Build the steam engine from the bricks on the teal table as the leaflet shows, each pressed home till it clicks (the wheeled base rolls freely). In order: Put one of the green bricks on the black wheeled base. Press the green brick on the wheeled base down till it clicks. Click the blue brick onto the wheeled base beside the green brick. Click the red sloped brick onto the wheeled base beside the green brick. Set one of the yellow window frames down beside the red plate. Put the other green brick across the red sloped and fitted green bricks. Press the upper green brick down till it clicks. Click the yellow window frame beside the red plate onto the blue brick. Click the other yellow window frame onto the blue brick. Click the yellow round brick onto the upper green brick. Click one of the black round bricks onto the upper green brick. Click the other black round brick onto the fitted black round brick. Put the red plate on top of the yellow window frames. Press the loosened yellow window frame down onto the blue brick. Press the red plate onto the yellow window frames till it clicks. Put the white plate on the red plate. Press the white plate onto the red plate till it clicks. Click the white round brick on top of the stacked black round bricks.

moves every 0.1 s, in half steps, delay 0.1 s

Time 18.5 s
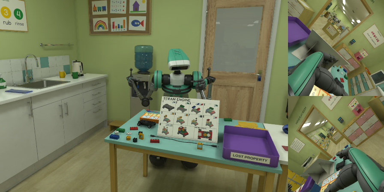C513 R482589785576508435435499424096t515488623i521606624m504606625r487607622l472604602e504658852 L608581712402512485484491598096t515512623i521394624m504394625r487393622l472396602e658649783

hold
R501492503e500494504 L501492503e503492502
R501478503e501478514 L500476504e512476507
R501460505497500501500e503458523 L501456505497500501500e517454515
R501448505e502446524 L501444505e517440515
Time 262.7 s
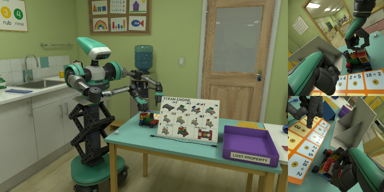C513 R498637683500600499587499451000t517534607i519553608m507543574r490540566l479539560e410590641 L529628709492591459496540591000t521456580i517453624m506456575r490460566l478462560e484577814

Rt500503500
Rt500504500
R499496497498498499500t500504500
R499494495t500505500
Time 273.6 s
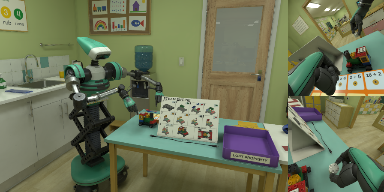C513 R491627657541590515533501405015t515527624i515567625m506545563r490543556l478542551e394597630 L528628709492591459496540591000t521456580i517453624m506456575r490460566l478462560e484577814

R586476555
R584484554501504498500e578478564
R578496552501504498500e571472565
R560510540500504500500e552470549
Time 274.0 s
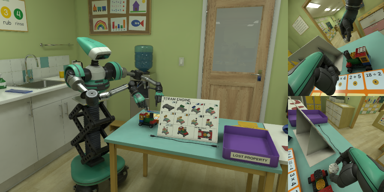C513 R506623667541590514530501405015t515527624i515567625m506545563r490543556l478542551e407594640 L529628709492591459496540591000t521456580i517453624m506456575r490460566l478462560e484577814

R534524522500504500500e529476526
R513526505e510486506
hold
hold
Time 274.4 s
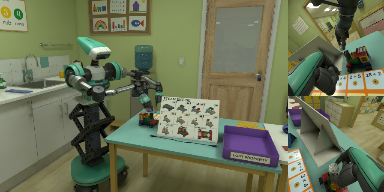C513 R515626672541590513528501404015t515527624i515567625m506545563r490543556l478542551e415590647 L529628709492591459496540591000t521456580i517453624m506456575r490460566l478462560e484577814

hold
hold
R495506504498500499500
R493512505497500498500e500496496
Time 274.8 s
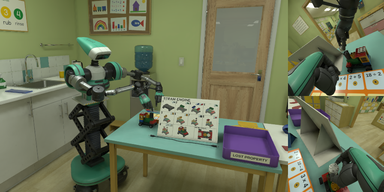C513 R515627672542590512528500404015t515527624i515567625m506545563r490543556l478542551e415590647 L529628709492591459496540591000t521456580i517453624m506456575r490460566l478462560e484577814

R495518504e500490496
R497516501498500499500e502490497
R499510502
R500504500
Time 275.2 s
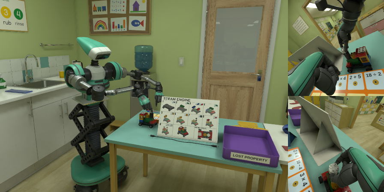C513 R514630673542590511528499404015t515527624i515567625m506545563r490543556l478542551e415588646 L529628709492591459496540591000t521456580i517453624m506456575r490460566l478462560e484577814

hold
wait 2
R500500500500502500500
R500502500e504488500
R500504500e505484496
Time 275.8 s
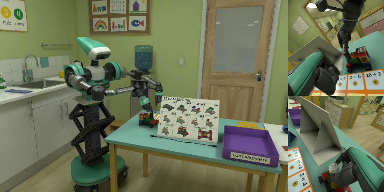C513 R515631673542590511527499404015t515527624i515567625m506545563r490543556l478542551e415588647 L528628709492591459496540591000t521456580i517453624m506456575r490460566l478462560e484577814

R500504500e505486496
R498508499e501496498
R498508499
R497512501
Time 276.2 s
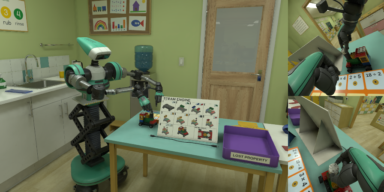C513 R515631673542590511527499404015t515527624i515567625m506545563r490543556l478542551e416586646 L529628709492591459496540591000t521456580i517453624m506456575r490460566l478462560e484577814

R497516501
R498518499
R500520500501500503500
R501500498500500500500
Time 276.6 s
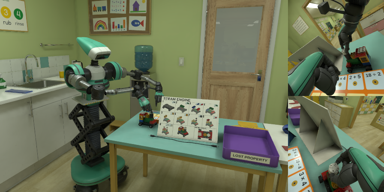C513 R514632673543590511527498404014t516527624i515567625m506545563r490543556l478542551e415586646 L528628709492591459496540591000t521456580i517453624m506456575r490460566l478462560e484577814

hold
hold
R500502500501500503500
hold
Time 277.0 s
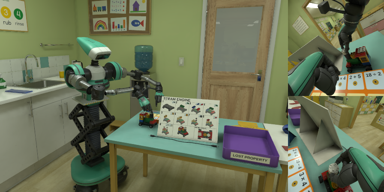C513 R514632673543590511527498404015t515527624i515567625m506545563r490543556l478542551e415586646 L529628709492591459496540591000t521456580i517453624m506456575r490460566l478462560e484577814

hold
hold
Rt501522493i504479493
R500500500t500509498i501491498
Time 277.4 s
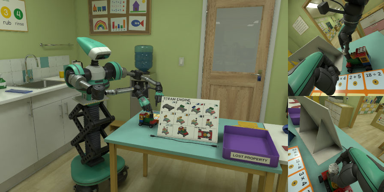C513 R514632673542590511527499404015t515527624i515567625m506545563r490543556l478542551e416586646 L528628709492591459496540591000t521456580i517453624m506456575r490460566l478462560e484577814

R500498500t500499500i499500500
Rt500499500i499501500
R500498500t500499500i500502500
R500492500t500499500i500502500
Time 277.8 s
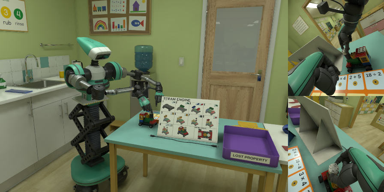C513 R514632673542590511527499404018t515524624i515568625m506545563r490543556l478542551e416586646 L528628709492591459496540591000t521456580i517453624m506456575r490460566l478462560e484577814

R498474499t500496500i500504500m500500501
R492456493t500493500i500506500m500499505r500499502l500499501
R465454473500498500500t500495500m500500506r500498506l501498505
R438464452500494500500t500497500m500500506r500498505l500498504e449488429
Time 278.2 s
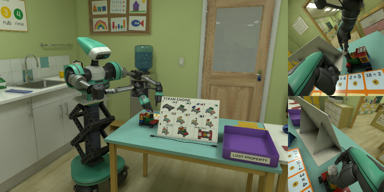C513 R513626672542590511527499404025t515519624i514574625m506545566r490542557l478541551e414584642 L529628709492591459496541591000t521456580i517453624m506456575r490460566l478462560e484577814

R420478435m500500505r500498504l501498505e430490418
R413486431500496500500m500499504r500498503l501499504e419494420
R412494433501496503500m500499503r500499503l501500504e412500428
R412500433501496503500l500500502e407500434
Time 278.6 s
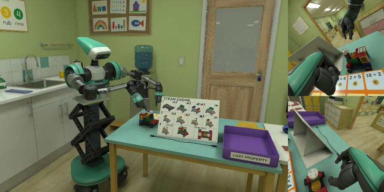C513 R499622661542590512530499405027t515518624i515576625m506544572r490540562l479539557e402583629 L528628709492591459496540591000t521456580i517453624m506456575r490460566l478462560e484577814

R412502433499496502500m500500501r500500502l500500501e401496443
R412504433m500500501e396494449
R412502433500496500500r500501501e392490458
R412506433r500501501e386488466
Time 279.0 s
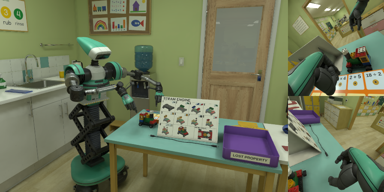C513 R478622645541590513533499405027t515518624i515576625m506544574r490539565l479539559e376582615 L529628709492591459496541591000t521456580i517453624m506456575r490460566l478462560e484577814

R412506433e384484476
R414506434499496502500e384480485
R418506429e385478495
R425506422501496503500e390474503
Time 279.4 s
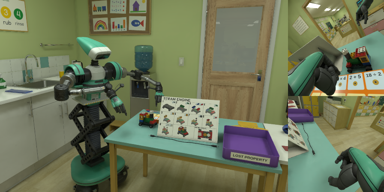C513 R462623633541590514535499406027t515518624i515576625m506543574r490540566l479539559e358579612 L528628709492591459496540591000t521456580i517453624m506456575r490460566l478462560e484577814

R430506418e396472511
R430506418500496500500e403472520
R425504422
R418504427500496500500
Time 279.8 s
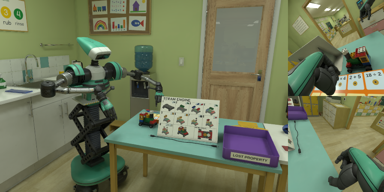C513 R447625617539591516537500407027t515518624i515576625m506543574r490540566l479539559e336574614 L529628709492591459496541591000t521456580i517453624m506456575r490460566l478462560e484577814

R414502434
R410502443499498502500
R414502464499496502500
R427500483
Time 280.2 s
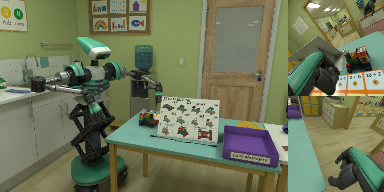C513 R429625603539591516539500408027t515518624i515576625m506543574r490540566l479539559e317567622 L528628709492591459496540591000t521456580i517453624m506456575r490460566l478462560e484577814

R456498495
R484500500
hold
hold
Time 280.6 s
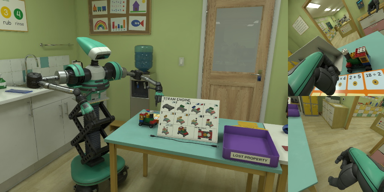C513 R419625601539591517540500408027t515518624i515576625m506543574r490540566l479539559e308562628 L528628709492591459496541591000t521456580i517453624m506456575r490460566l478462560e484577814

hold
Lt500500508i499490503m500500504r500500501
Lt498508529i497472505m499499520r500502513l500501505
Lt496532542i500454502m498478541r499493537l500499526
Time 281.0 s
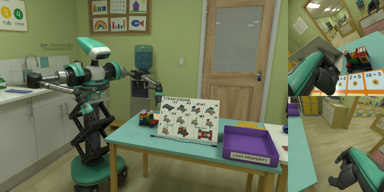C513 R419625601538591517540500408027t515518624i515576625m506543574r490540566l479539559e308562628 L528628709492591459496540591000t521456582i517451625m506457576r490460566l478462560e484577814

Lt495549532i501458498m498445543r497456552l497474546
Lt496546513i505471496m499448527r498439539l492441537
Li504486496m500467507r499450515l494442514
Lt499511498i503493498m500483500r500475500l498462494
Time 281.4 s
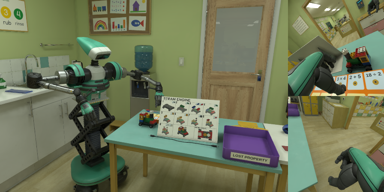C513 R419625601538591517540500408027t515518624i515576625m506543574r490540566l479539559e308562628 L528628709492591459496540591081t516501625i518401626m504410626r488422622l474434609e484577814

Lt500504499r500488498l501487495
Ll501495497
Ll500497499
Ll500498499
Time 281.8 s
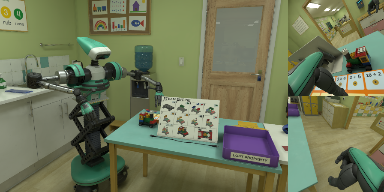C513 R419625601538591517540500408027t515518624i515576625m506543574r490540566l479539559e308562628 L528628709492591459496540591096t515512623i521394624m504394626r488394622l472398604e484577814

hold
hold
hold
hold
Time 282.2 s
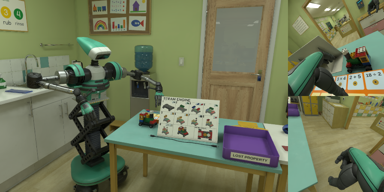C513 R419625601538591517540500408027t515518624i515576625m506543574r490540566l479539559e308562628 L528628709492591459496540591096t515512623i521394624m504393626r488393622l472395602e484577814

hold
hold
hold
hold
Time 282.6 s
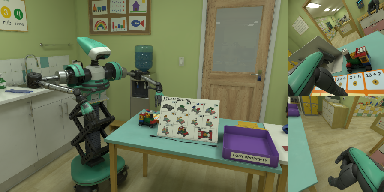C513 R419625601538591517540500408027t515518624i515576625m506543574r490540566l479539559e308562628 L528628709492591459496540591096t515512623i521394624m504393626r488393622l472396602e484577814

hold
hold
hold
hold
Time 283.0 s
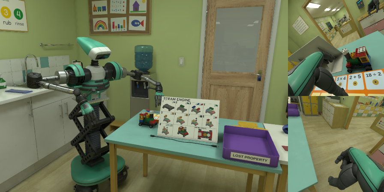C513 R419625601538591517540500408027t515518624i515576625m506543574r490540566l479539559e308562628 L528628709492591459496540591096t515512623i521394624m504393626r488393622l472396602e484577814

done
